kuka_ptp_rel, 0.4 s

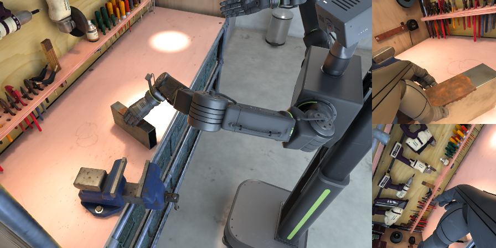R joints 140 47 -83 132 -108 64 8, 398 -14 1411, 45 89 5, 82 -39 -42, 81, tips 13 -10 103, 18 89 104, 3 90 105, -11 90 102, -24 88 86. L joints 108 26 -126 82 -120 74 -37, 680 226 1017, 44 -6 -90, -34 -93 -10, 34, tips 13 -16 105, 17 -62 105, 3 -62 106, -11 -61 102, -24 -61 92. Torso joints 737. Camera 216 812 1758, 25 -63 -73, -92 -39 2

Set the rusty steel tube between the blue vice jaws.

R: PTP_REL {A1 0.20, A2 -0.11, A3 0.12, A4 0.17, A5 0.09, A6 0.20, A7 0.23}
L: PTP_REL {A1 9.84, A2 9.15, A3 1.69, A4 8.04, A5 2.21, A6 -0.25, A7 -10.76}
L: GRIP(18.8)
L: SET_thumb({thumb_x 0.0, thumb_y -1.0, thumb_z -0.5})
L: SET_little({little_x 0.1, little_y 1.3, little_z 0.1})
